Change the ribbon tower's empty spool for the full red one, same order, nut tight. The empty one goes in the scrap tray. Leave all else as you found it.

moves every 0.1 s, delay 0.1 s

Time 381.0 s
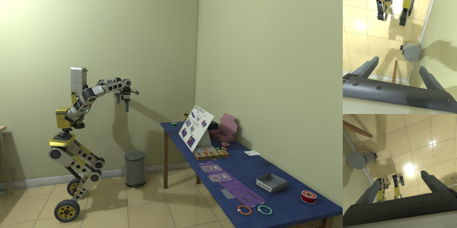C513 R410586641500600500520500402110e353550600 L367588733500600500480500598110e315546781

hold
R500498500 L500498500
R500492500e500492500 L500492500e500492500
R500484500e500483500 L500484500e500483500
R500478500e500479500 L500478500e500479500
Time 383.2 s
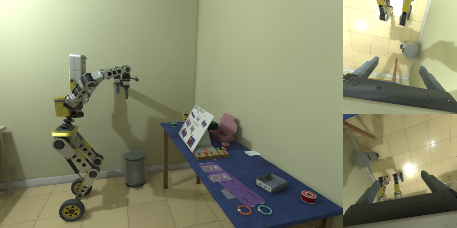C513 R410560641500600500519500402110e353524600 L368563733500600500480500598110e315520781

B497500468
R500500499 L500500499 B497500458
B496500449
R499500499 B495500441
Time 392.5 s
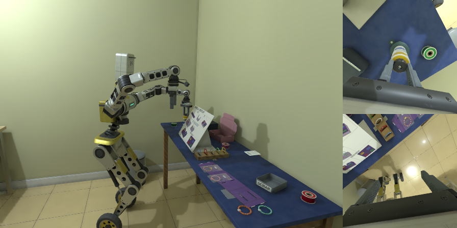C513 R502560554500600500485500401110e435524534 L534615729500600500416500554034e464556742

L500500500501441500500
L500500500501441500500
L500500500500441500500
L500500500500441500500
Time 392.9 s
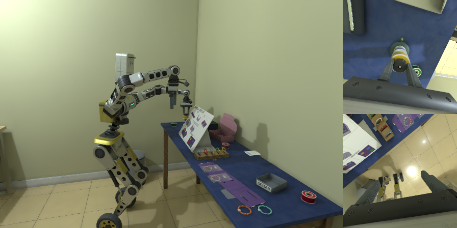C513 R502560554500600500485500401110e435524534 L534615729500600500405500468034e464555741

L500500500501441500500e499503501
L500500500501441500500
L500500500500441499500
L500500500501441499500
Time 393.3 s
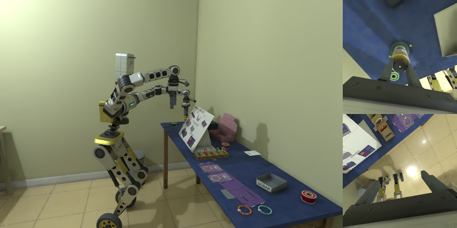C513 R502560554500600500485500401110e435524534 L534615729499600500466500406034e464556742

L500500500501441500500
L501500500501441500500
L500500500501441500500
L500500501501441500500
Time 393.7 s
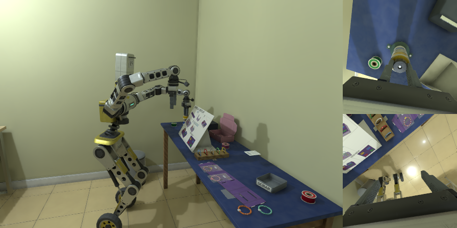C513 R501560554500600500485500401110e435524534 L534615729500600499553500415034e464556742

L500500501501441500500
L500500501501441500500
L500500501501441500500
L500500501501441500500
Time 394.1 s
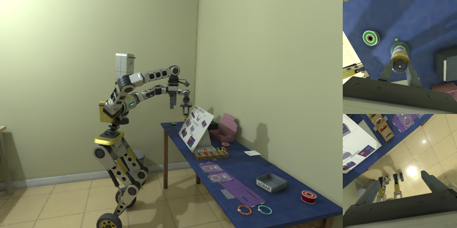C513 R502560554500600500485500401110e435524534 L534615729500600499599500488034e463555742

L500500501501441500500e501502500
L500500501501441500500
L500500501500445500500
L500500501500466500500
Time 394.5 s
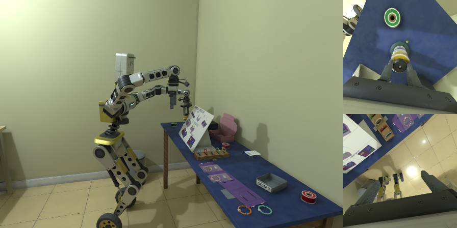C513 R502560554500600500485500401110e435524534 L535615729500600500571500570034e464556742

hold
hold
L499500500500500500500
hold
hold
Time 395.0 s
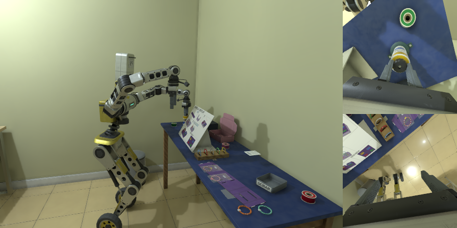C513 R502560554500600500485500401110e435524534 L535615729500600500547500588034e464556742

L499500501500500500514
hold
hold
hold
L501500499500505500500
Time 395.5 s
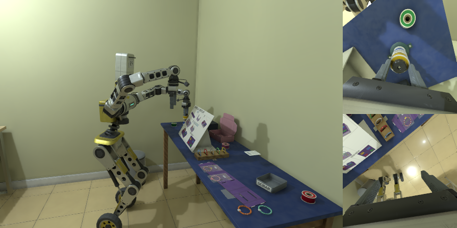C513 R502560554500600500485500401110e435524534 L534615729500600500547500588048e463556742

L501500499500525500500
L500500500500547500500
L500500500500557500500
L500500500500559500500
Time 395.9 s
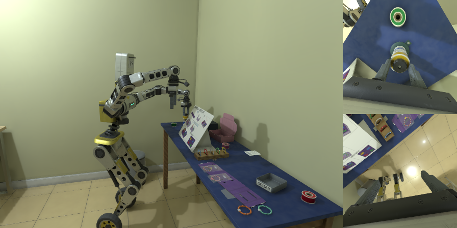C513 R502560554500600500485500401110e435524534 L534615729500600500576500565048e463556742

L500500500500559500500e500500500
L500500500500559500500
L500499499500559500500
L500500500501558500500
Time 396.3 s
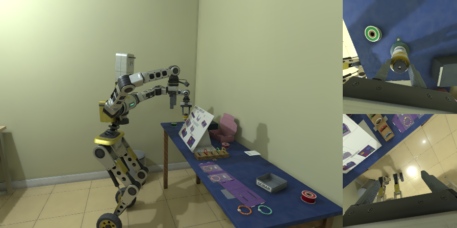C513 R502560554500600500485500401110e435524534 L534615729500600500598500481048e463557742

L500501500501559500500
L500501500500559501500
L500500500500559501500e499500500
L500500500500559500500
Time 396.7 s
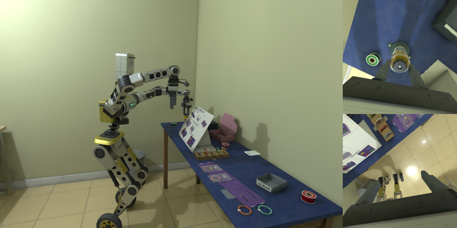C513 R502560554500600500485500401110e435524534 L534615729500600500547500412048e464559742

L500499500500559500500
L500500500500558501500
L500500500500558501500
L500500500499559500500e498499501
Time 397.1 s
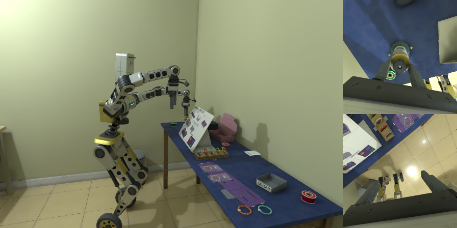C513 R502560554500600500485500401110e435524534 L534615729500600501460500408048e464560742

L500500500499559500500
L500500500500559500500
L500500500500559500500
L500500500500559501500
